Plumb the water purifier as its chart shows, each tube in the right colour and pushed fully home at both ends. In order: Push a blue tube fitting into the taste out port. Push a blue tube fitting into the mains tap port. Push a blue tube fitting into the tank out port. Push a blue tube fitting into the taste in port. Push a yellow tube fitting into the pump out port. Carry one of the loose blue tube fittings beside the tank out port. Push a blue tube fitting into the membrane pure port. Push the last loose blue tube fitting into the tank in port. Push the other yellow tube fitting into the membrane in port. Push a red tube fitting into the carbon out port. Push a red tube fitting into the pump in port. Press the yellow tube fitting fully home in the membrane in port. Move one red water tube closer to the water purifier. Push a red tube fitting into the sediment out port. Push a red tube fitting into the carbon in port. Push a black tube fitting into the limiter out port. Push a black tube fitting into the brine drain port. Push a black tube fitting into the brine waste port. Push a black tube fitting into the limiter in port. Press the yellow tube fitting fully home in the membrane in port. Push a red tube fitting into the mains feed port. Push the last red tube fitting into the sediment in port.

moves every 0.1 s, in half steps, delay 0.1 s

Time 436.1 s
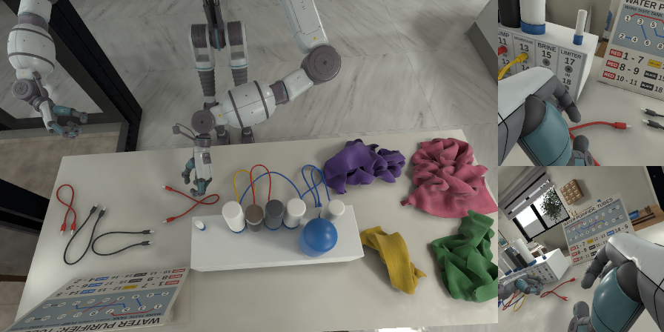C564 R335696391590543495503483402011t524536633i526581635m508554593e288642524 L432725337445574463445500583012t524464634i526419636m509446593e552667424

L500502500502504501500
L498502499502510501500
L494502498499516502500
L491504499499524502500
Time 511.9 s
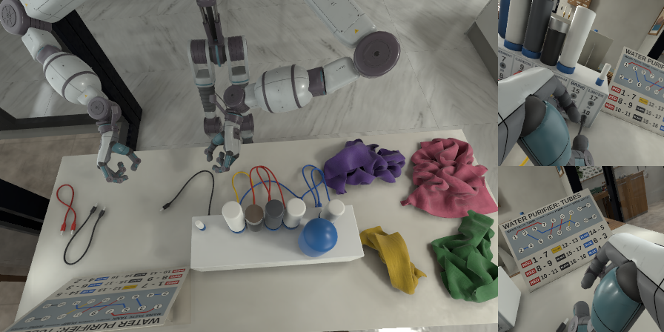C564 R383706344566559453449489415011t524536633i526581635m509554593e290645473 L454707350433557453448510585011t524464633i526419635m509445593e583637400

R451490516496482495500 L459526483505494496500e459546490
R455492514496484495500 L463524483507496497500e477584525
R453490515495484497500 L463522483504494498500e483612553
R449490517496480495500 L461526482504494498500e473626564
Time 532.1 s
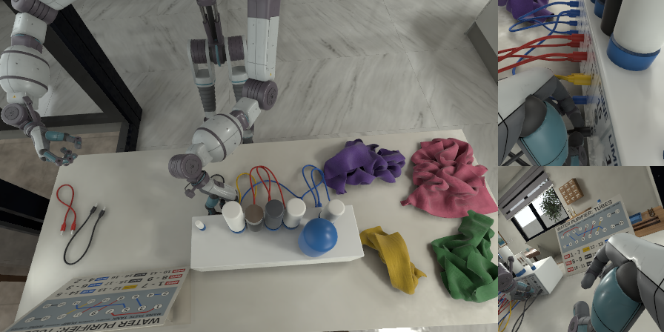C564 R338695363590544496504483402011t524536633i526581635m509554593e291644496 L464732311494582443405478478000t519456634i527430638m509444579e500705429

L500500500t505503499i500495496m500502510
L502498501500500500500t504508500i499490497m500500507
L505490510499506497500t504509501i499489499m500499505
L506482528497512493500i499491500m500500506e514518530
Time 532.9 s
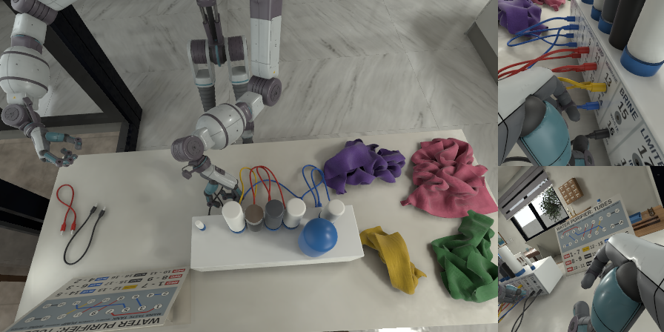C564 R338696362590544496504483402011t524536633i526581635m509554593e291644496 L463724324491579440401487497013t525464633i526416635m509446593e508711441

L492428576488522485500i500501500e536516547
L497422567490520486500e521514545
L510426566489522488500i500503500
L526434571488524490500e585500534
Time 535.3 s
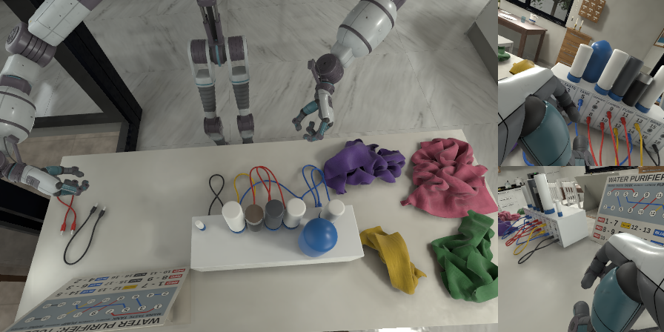C564 R344704340552577538565494424011t524536633i526581635m509554593e298653448 L536696373430555455453512587012t525465633i526419635m509446593e626607485

R508508472494480513500 L575498498494522506500e497428472
R510506473492478512500 L577500499496522507500
R510504473491478513500 L579500499496524507500
R510506473491478513500 L583500496496526507500
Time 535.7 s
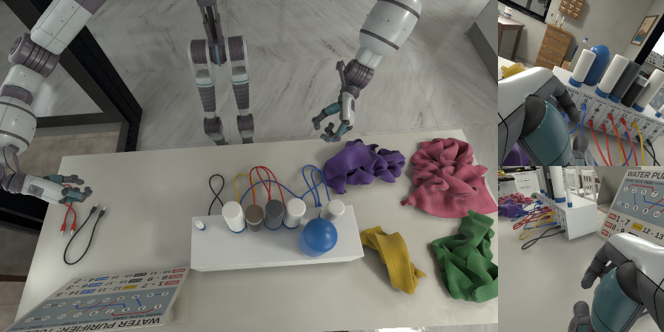C564 R345706333536583541578497437011t524536633i526581635m509554593e304655435 L554695374420550467470514594012t525464633i526419635m509446593e626588477

R508508472490480512500e515500474 L588500497496528507500e494478465
R508506477492482509500e521504464 L588500497496528507500e496490462
R505506482495486508500 L580500497496526507500e496506466
R503496488497492505500 L564498496497522505500e499516480
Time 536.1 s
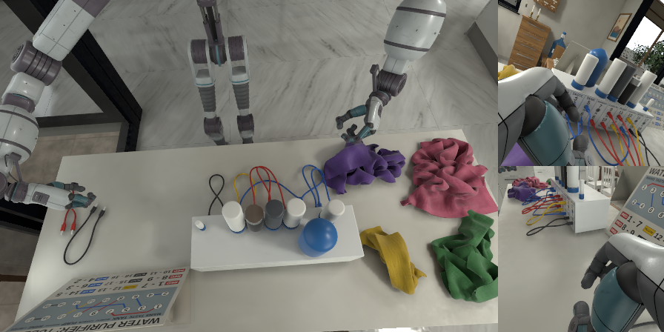C564 R346708329526587541585499447011t524536633i526581635m509554593e308655429 L570695374413546480486516598012t525465633i526419635m509446593e625585471

L547504501500516504500e499516483
L525498502
hold
hold
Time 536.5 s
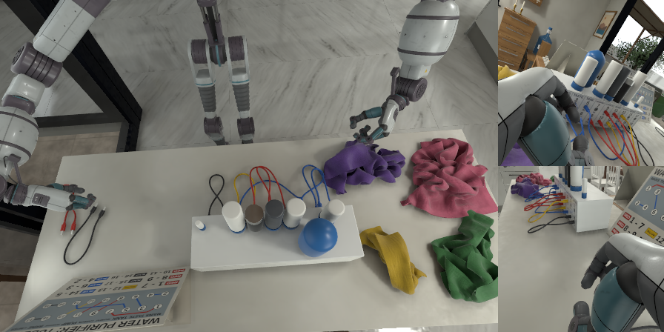C564 R346708328524588540586500449011t524536633i526581635m509554593e309655426 L579695374411544488495517598012t525464633i526419635m509446593e625587467

hold
hold
hold
B502497500
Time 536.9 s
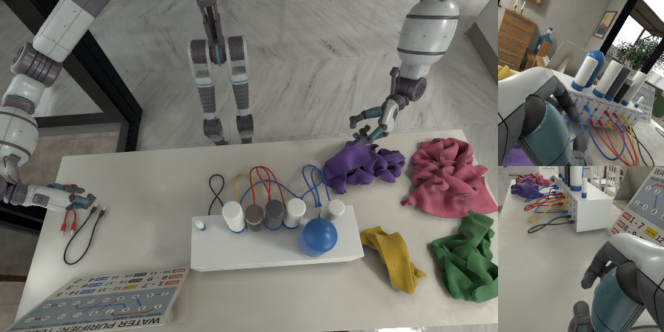C564 R346708328524588540586500449011t524536633i526581635m509554593e309655427 L579695374411544488495517598012t525464633i526419635m509446593e625587468

B508490500
L497500498 B516482499
B522476499
B525473499
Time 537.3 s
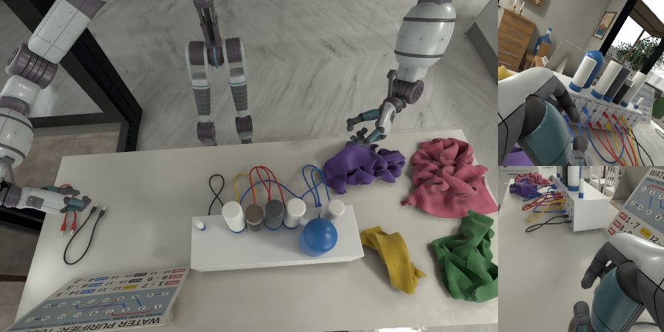C564 R340707323524589540586500449011t524536633i526581635m509554593e302655421 L573695368411543488495517598012t525464633i526419635m509446593e619587461

B524474500
B518479500
B510488500
hold
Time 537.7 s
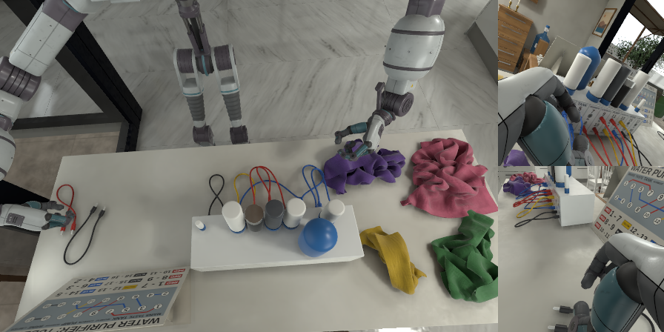C564 R330709313524588541586500449011t524536633i526581635m509554593e295655413 L563695359411544489495516599012t525464633i526419635m509446593e611587453

hold
hold
hold
hold
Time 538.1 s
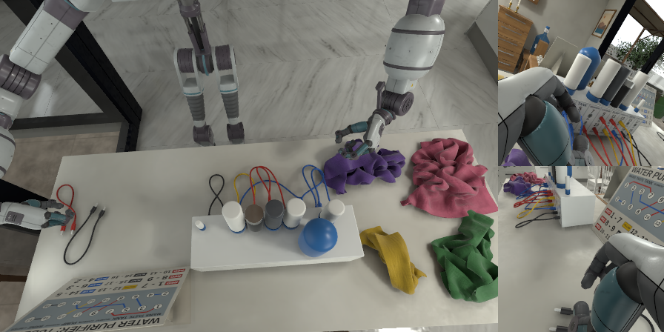C564 R331707314524588540586500449011t524536633i526581635m509554593e294655413 L564695360411543488495517598012t525464633i526419635m509446593e610587453

hold
hold
hold
hold
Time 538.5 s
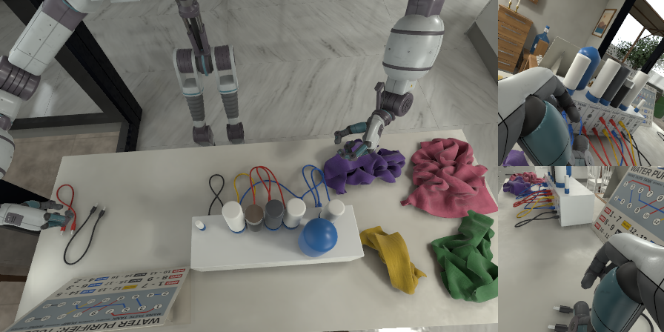C564 R331708314524588540586500449011t524536633i526581635m509554593e294655413 L564695359411544488495517599012t525464633i526419635m509446593e610587453

hold
R498518499
R497536498
R497554501
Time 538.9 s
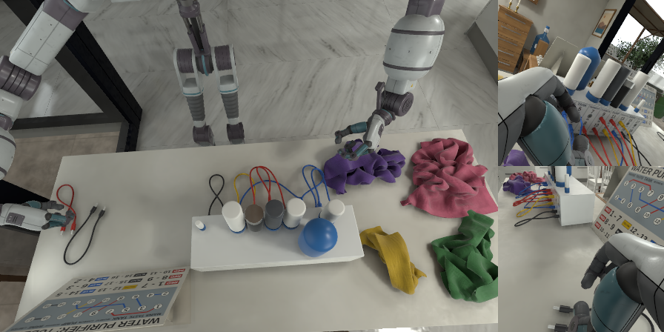C564 R331710314524588540586500449011t524536633i526581635m509554593e294656412 L564695359411544488495517599012t525464633i526419635m509446593e610587453

R498562499
R497568498
R497564498
R498552499
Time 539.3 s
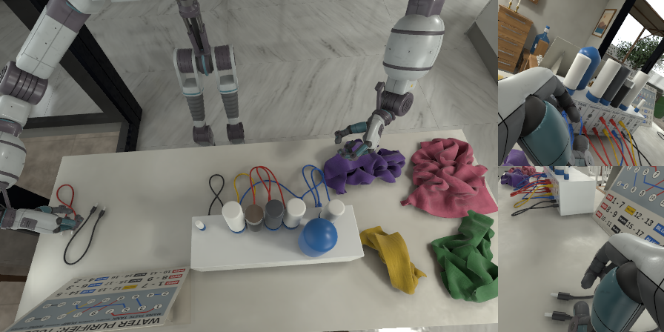C564 R330725314524588541586500449011t524536633i526581635m509554593e299661410 L564695359411544488495517599012t525464633i526419635m509446593e610587453

R497538501
R498520499
R500508500
hold
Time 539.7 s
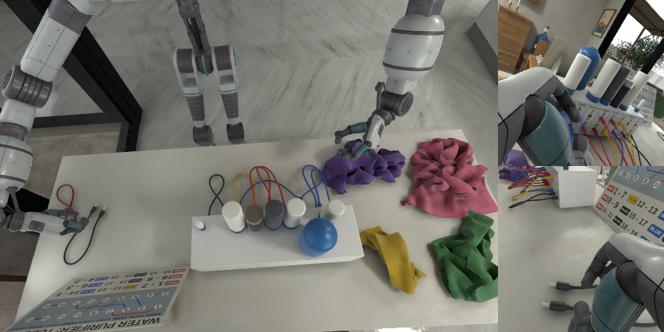C564 R329731313524588541586500449011t524536633i526581635m509554593e301662409 L564695359411544488495517599012t525464633i526419635m509446593e610587453

hold
R501502503502496497500
R502506508505494492500
R505508510509492487500
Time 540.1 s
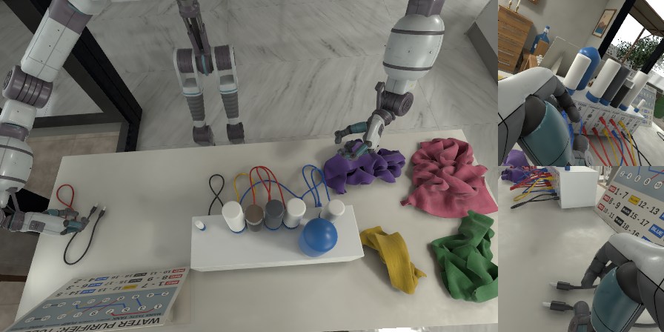C564 R330731314525587542587499450011t524536633i526581635m509554593e301663409 L564695359411544488495517598012t525464633i526419635m509446593e610587453

R504510512510492485500
R504510512510490485500
R504510512511490486500
R506508513511490486500
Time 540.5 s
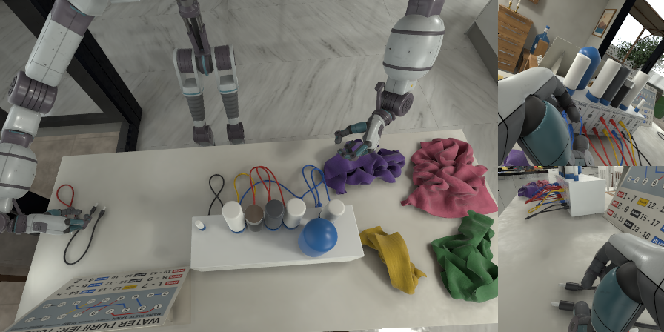C564 R331733317532580550589491456011t524536633i526581635m509554593e307665403 L564695359411544488495517599012t525464633i526419635m509446593e610587453

R505510515511490486500
R506512513511488486500
R506516513512488489500
R505522510509492494500
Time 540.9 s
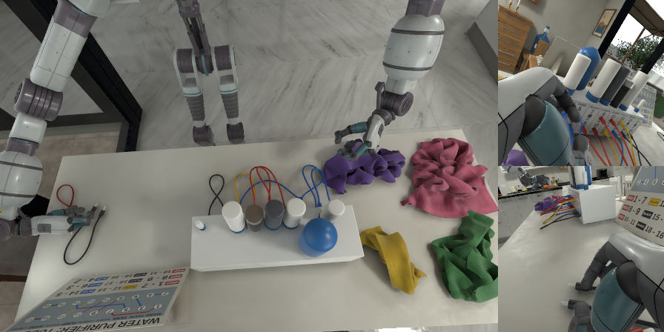C564 R332735321536573558591486461011t524536633i526581635m509554593e312665397 L564695359411544488495517599012t525464633i526419635m509446593e610587453

R503526509505496496500
R503524507
R501520503502496501500
R492512502502492501500
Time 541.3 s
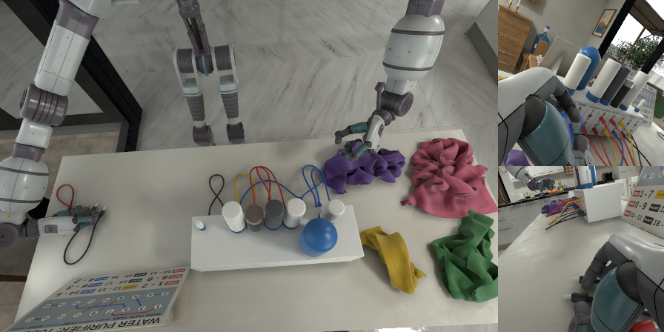C564 R333739322537570561592484463011t524536633i526581635m509554593e318666392 L564695359411544488495517599012t525464633i526419635m509446593e610587453

R486508503499486502500
R482508505501482503500
R482508505503482507500t497497501
R485510505506488513500
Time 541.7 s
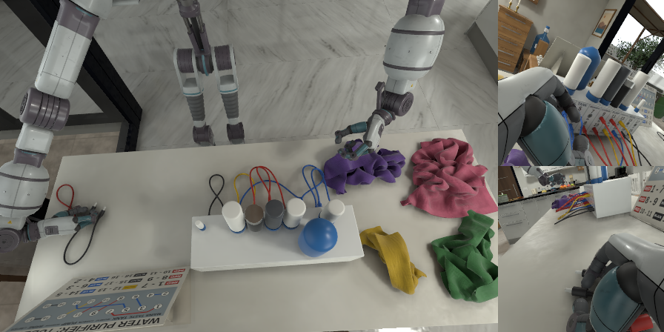C564 R329740323528570565596487474009t527538633i526581635m509554592e327661382 L564695360411543488495517599012t525464633i526419635m509446593e610587453

R493512503504494519500t496496501m500500501
R495512504504498517500t495496501
R495512504504500512500t495495501
R496512502503502507500t495495502
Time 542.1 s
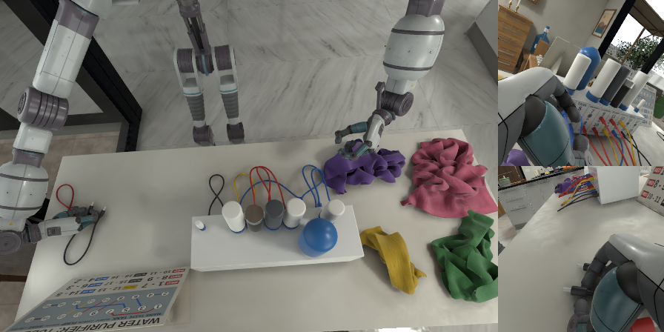C564 R328741323517571568597499476010t525537632i526581635m509555592e324662384 L564695360411544488495517598012t525464633i526419635m509446593e610587453

hold
Rt497496501
Rt499500500i500497499m500500499
Rt500503499i501495498m500500496
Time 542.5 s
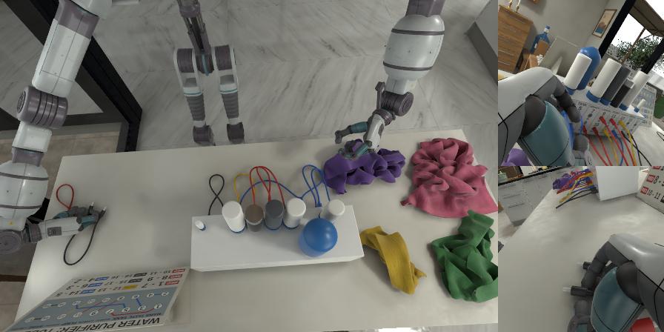C564 R328741323517572568597500476010t525536632i526580635m509555592e322662385 L564695360411543488495517599012t525464633i526419635m509446593e610587453

R495508504501500491500t500505499i501493498
R496502502499500483500m500500496
R499496502497502479500t498496502i499505502m500499505
R502492501496500481500t498494503
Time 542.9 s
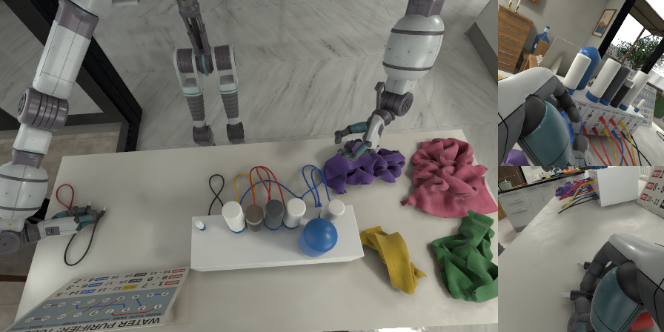C564 R328741323524571566596490476005t526540631i527575633m509555588e325661383 L564695359411544488495516599012t525464633i526419635m509446593e610587453

R503496502499500487500t497494503m500499506
Rt497495502m500501502
Rm500501500
R500500500500500500500
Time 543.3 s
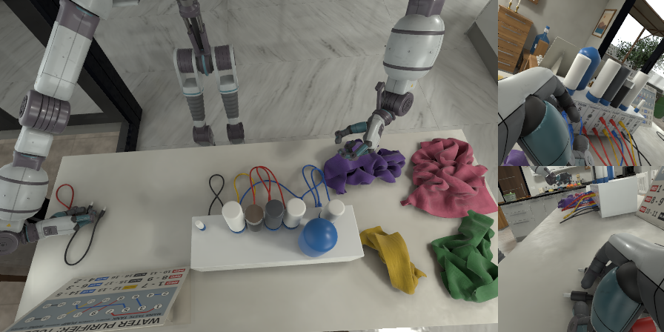C564 R329740323528570566596485476012t525535634i526581635m509554594e328660380 L564695359411544488495517598012t525464633i526419635m509446593e610587453

Rm500500499
R497502501t498499500
hold
Rt498500500
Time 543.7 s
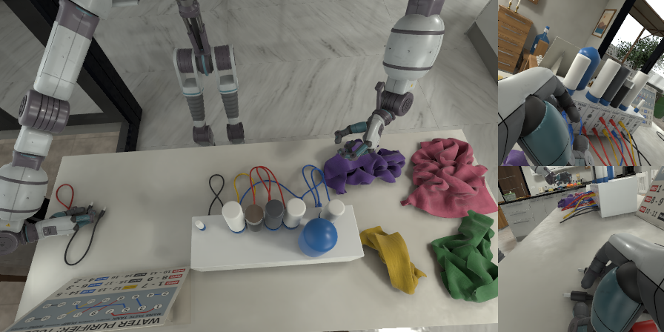C564 R328740323528570566596485475013t524534634i526581635m509555593e327660380 L564695359411544488495517598012t525464633i526419635m509446593e610587453

hold
R500504500
R502508501t499501499
R502510501
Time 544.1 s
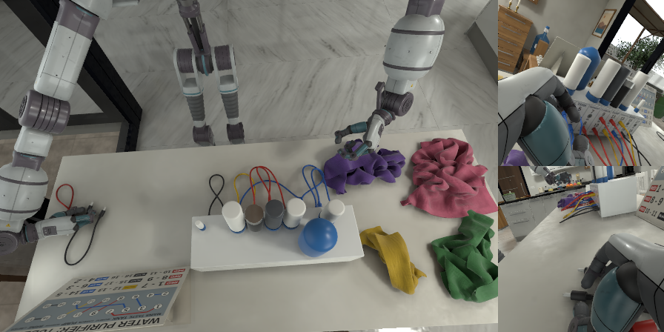C564 R328740323528570565596485475012t524535634i526581635m509554593e329660379 L564695359411544488495517598012t525464633i526419635m509446593e610587453

hold
hold
Rt497501500
L498498499
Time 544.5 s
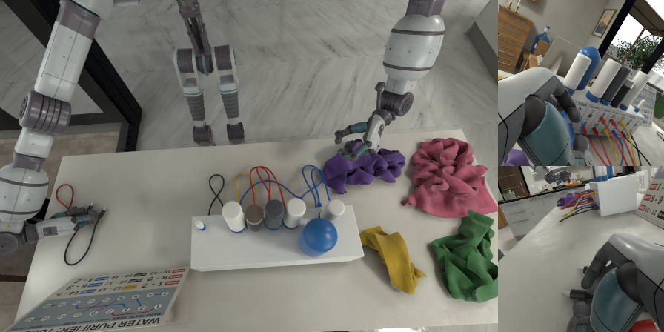C564 R328740323527570566596486475012t525535633i526581635m509554593e330659377 L564695360411544488495517599012t525464633i526419635m509446593e610587453

Rt496501500
hold
hold
R502508504t495500501
R504510505
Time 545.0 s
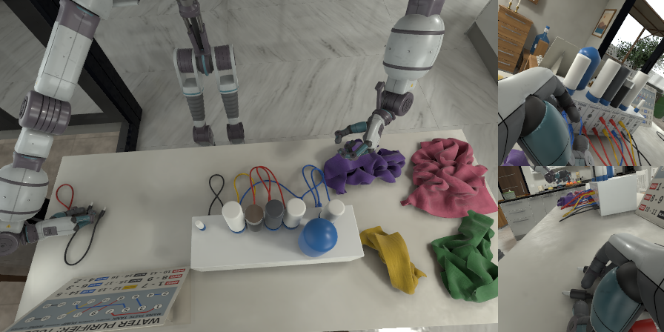C564 R328740323527571566596486475012t525536633i526581635m509554593e330659377 L564695360411544488495517598012t525464633i526419635m509446593e610587453

R504510505
Rm499500500
Rt494500501
hold
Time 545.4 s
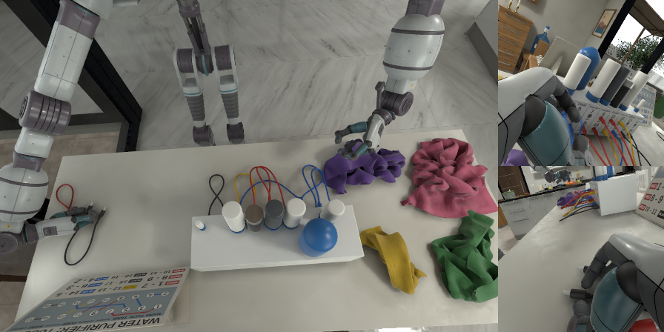C564 R328740323527571566596486476011t525536633i526581635m508554593e330659377 L564695360411544488495517598012t525464633i526419635m509446593e610587453

hold
R504512505501500498500
R503512502502500501500t493500501
Rt493499501m501500500
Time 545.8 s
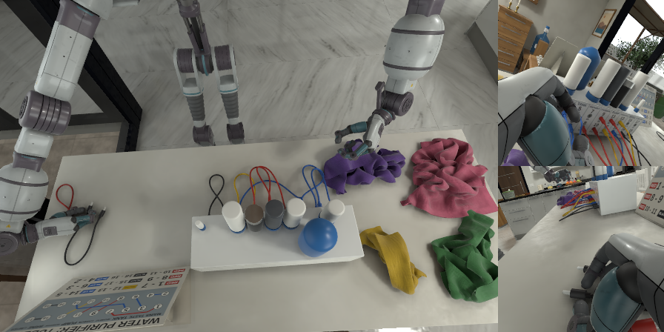C564 R328740323526571566596488475011t526536633i526581635m508554593e330659378 L564695360411544488495517598012t525464633i526419635m509446593e610587453

hold
Rt492499501
Rt492498501
hold
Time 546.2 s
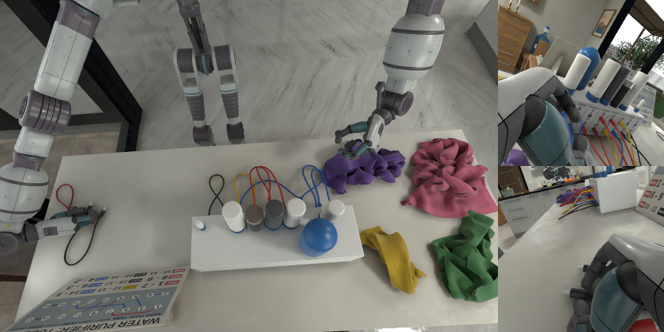C564 R328740323525571566596489475011t526537633i526581635m509554593e330659378 L564695360411543488495517598012t525464633i526419635m509446593e610587453

Rt495500500i500498500
R505510503t498504500i501495500
R508510503
R509510501i500495500
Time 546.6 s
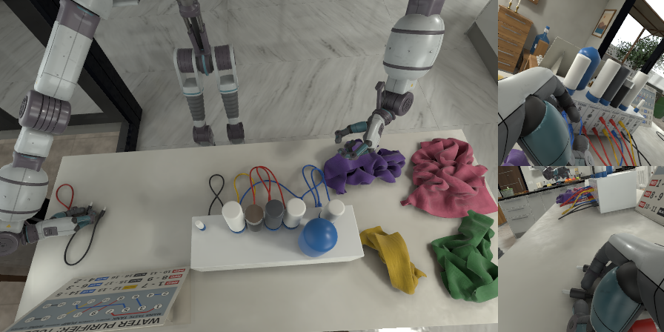C564 R328741323525571566596489475008t526537633i526578635m509554593e329660379 L564695360411544488495517598012t525464633i526419635m509446593e610587453

R511508502i500495500
R512508503i500501500
R509508504t497503500i500502500
Rt498504500
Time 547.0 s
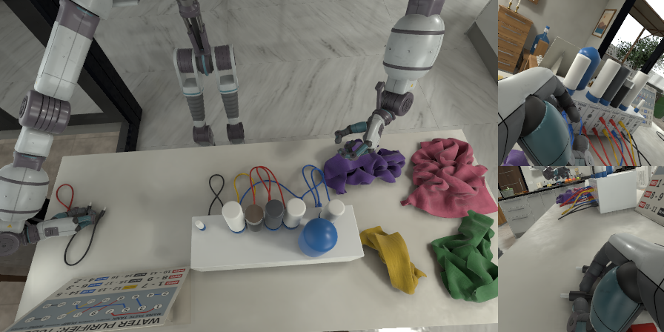C564 R329741323525571566596488475004t527540633i527575635m509554592e328660379 L564695360411544488495517598012t525464633i526419635m509446593e610587453

R506506502t497504500
Rt497504500
Rt497504500
R505506503t497504500
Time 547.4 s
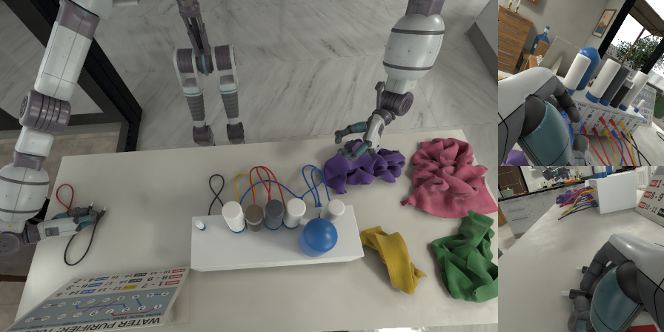C564 R329741322526571566596488475002t527543633i527576635m509554592e328660380 L564695360411544488495517598012t525464633i526419635m509446593e610587453

hold
Rt498504500
Rt498503498i501496498
R505494503t499511494i502487494m500500497
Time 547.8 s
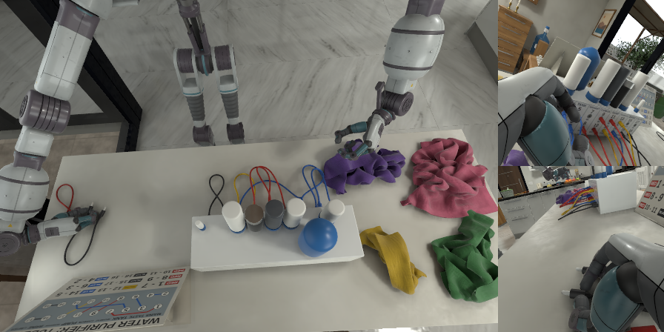C564 R329741322526571566596488475000t527545634i527576636m509554592e328661380 L564695360411544488495517598012t525464633i526419635m509446593e610587453

R505478503t500519489i503480490m500500496
R501460503501502498500t502520488i504480489
R503448499502506497500t502521487i504479488m500500496
R511450498505514496500m500500496
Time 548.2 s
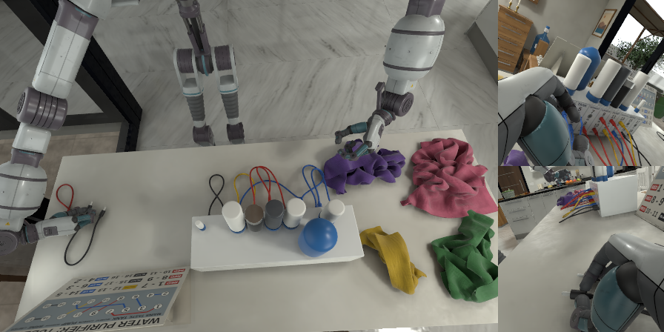C564 R330734322526571566596488475000t526546633i527574635m509554588e319662388 L564695359411544488495517598012t525464633i526419635m509446593e610587453

R520454494509522494500m500500496
R526468493512528493500m500500496
R527482491513530491500
R530492491512532489500m500500496
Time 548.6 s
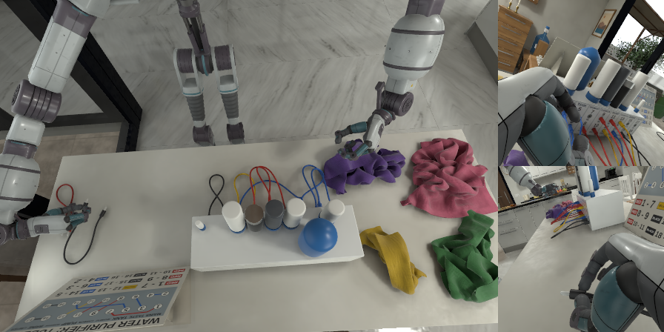C564 R335726321538566565591487459000t526546633i529574636m509554583e313664396 L564695359411544488495517598012t525464633i526419635m509446593e610587453

R531496489510534488500
R530498491509536489500
R530498491509534489500m500501498
R531498492510534488500
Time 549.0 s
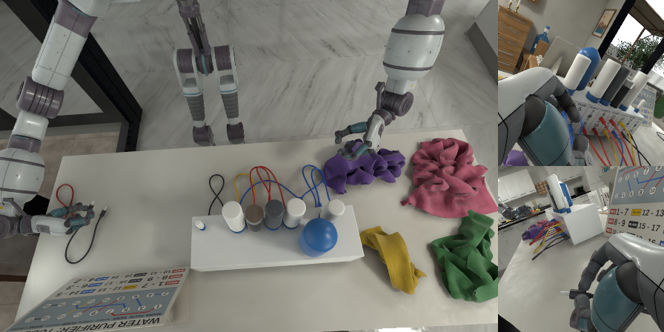C564 R342724318557558558577485438000t526546633i529574636m509554580e309669406 L564695359411544488495517598012t525464633i526419635m509446593e610587453

R530498491509534487500
R527498491506532487500e492532557
R524498492505528489500
R522498495505524489500
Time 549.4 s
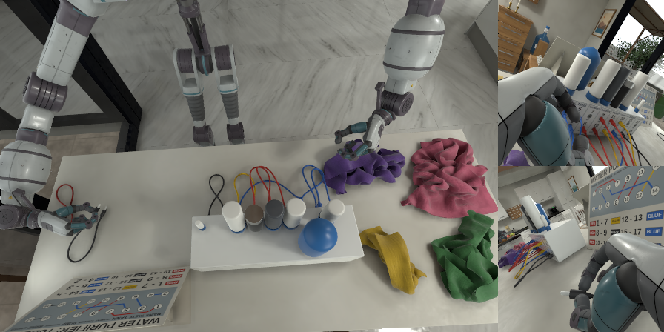C564 R349723315574549547560483422000t526546633i529574636m509555578e307675416 L564695359411544488495517598012t525464633i526419635m509446593e610587453

R518498495504520491500
R515500495503516492500
R511500498500512496500t502520489i502480488
R507502500501508498500t501516492i501484491m500501499
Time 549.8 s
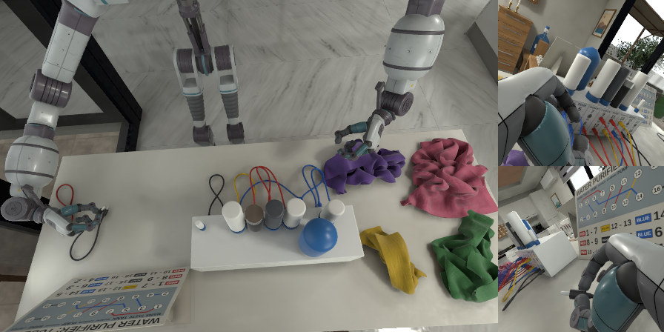C564 R353722314582544538549482415000t526546633i529574636m509555578e306678422 L564695359411544488495517598012t525464633i526419635m509446593e610587453

Rt501512494i501488493m500501498
Rt501510495i501490495
Rm500500501
hold
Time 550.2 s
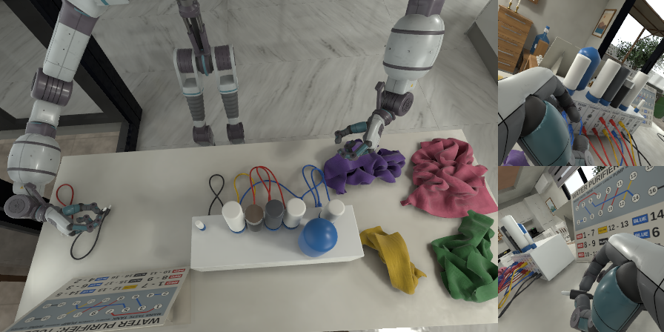C564 R354722314583543536547482413000t525546633i527574636m509556577e306678423 L564695359411544488495517598012t525464633i526419635m509446593e610587453

hold
hold
R499502502
hold
hold
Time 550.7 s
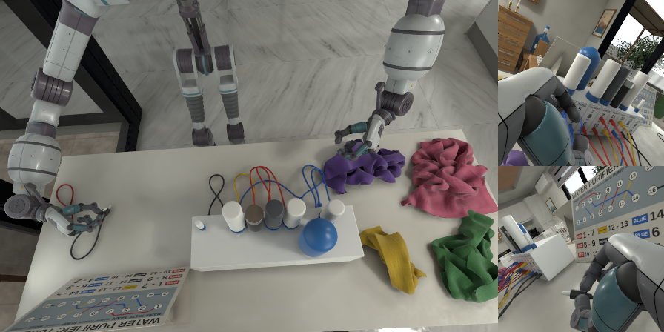C564 R354722314583543536547482413000t525546633i527574636m509556578e306678423 L564695359411544488495517598012t525464633i526419635m509446593e610587453

hold
B496501500
B486503500
B471506499
B457509499
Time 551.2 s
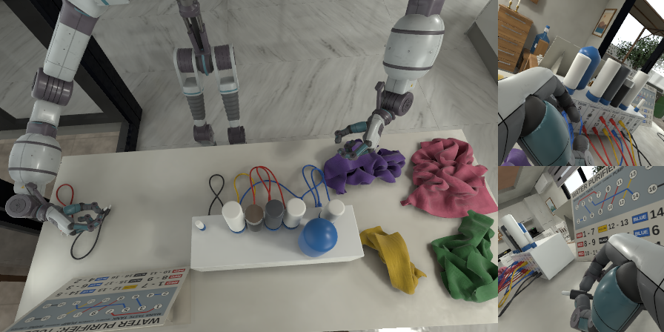C564 R354723317583543536547483413000t525546633i527574636m509556578e307678429 L564696362411544489495516599012t525464633i526419635m509446593e611587458

B447511499
R503492509 B444512499
B445512499
B452510499
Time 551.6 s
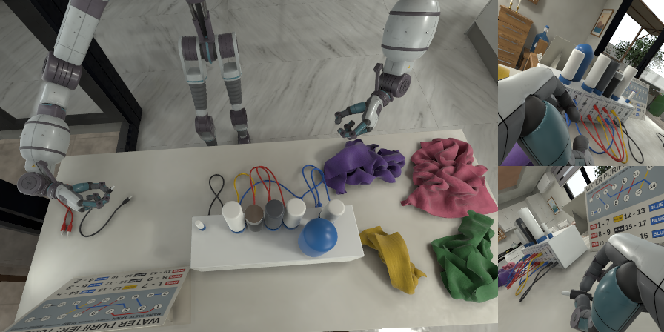C564 R358722341583543535546482413000t525546633i527574636m509556578e311678453 L568695386411543489496517598012t525464633i526419635m509446593e615587481

B463508499
B478505500
hold
hold
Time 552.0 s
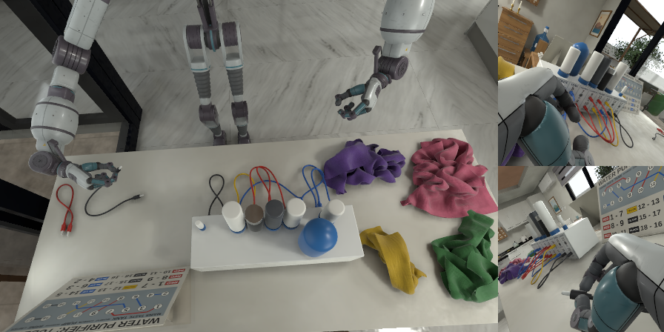C564 R360721356583544535546482413000t525546633i527574636m509556578e313678464 L570695400411543488495517598012t525464633i526419635m509446593e617587493

hold
hold
hold
hold
